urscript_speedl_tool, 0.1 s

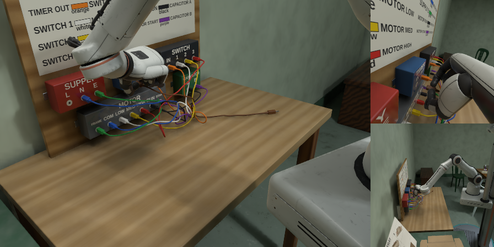R -145 339 864, -13 83 54, 66 -34 67, 0, tips 25 51 154, 26 79 157, 9 64 88, -14 61 78, -32 60 72. Base. Camera 497, -2 48 88, 100 4 0

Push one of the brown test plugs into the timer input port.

speedl(in_tool([0.039, 0.007, 0.015, 0.00, 0.00, 0.00]), a=5)
rq_move(255)
set_thumb([0.000, 0.000, 0.000])
set_index([0.000, 0.000, 0.000])
set_middle([0.000, 0.000, 0.000])
set_ring([0.000, 0.000, 0.000])
set_little([0.000, 0.000, 0.000])
set_base([0.000, 0.000, 0.00])
